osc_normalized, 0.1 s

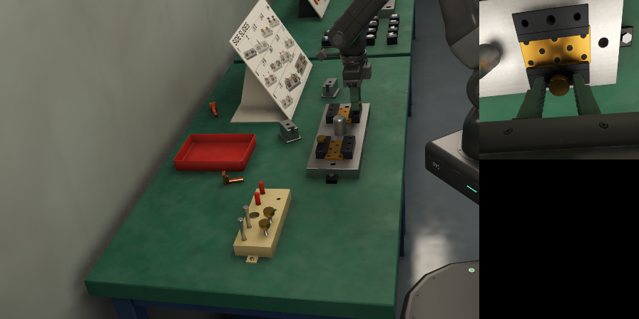R 235 -338 74, 0 0 -100, -63 -77 0, 33. Base. Camera 1015 976 830, -26 -82 -51, -91 38 -15

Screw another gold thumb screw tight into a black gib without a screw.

[0.000, -0.001, 0.002, 0.001, 0.001, 0.053, 0.30, 0.000, 0.000, 0.000]
